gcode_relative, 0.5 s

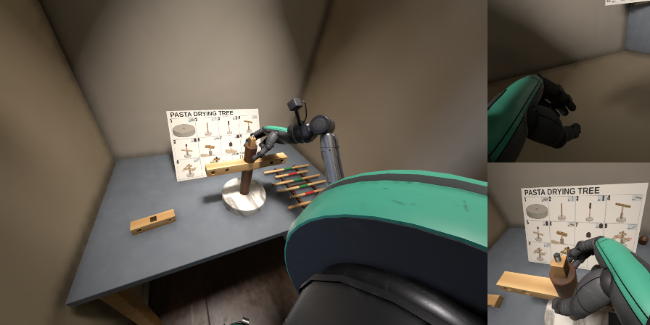R 409 -429 239, 32 61 -73, 88 -47 -1, 55, tips 15 11 125, 23 82 125, 6 82 126, -10 40 66, -21 39 59. L 521 17 673, 49 59 -64, -68 72 15, 20, tips 15 -30 125, 21 -64 125, 4 -64 125, -12 -65 122, -28 -67 109. Base. Head -45 31. Camera 127 -64 531, 52 -61 -60, -70 -70 10

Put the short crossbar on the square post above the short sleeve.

T1 G91 G1 X-6.8 Y-13.0 Z28.5 A-0.3 B-0.3 C0.0 S54.2
T1 M100 (thumb) -0.1 1.4 0.0
T1 M100 (index) 0.0 -1.6 0.0
T1 M100 (middle) 0.0 -2.3 0.5
T2 G91 G1 X0.0 Y0.0 Z0.0 A0.0 B0.0 C0.0 S19.8
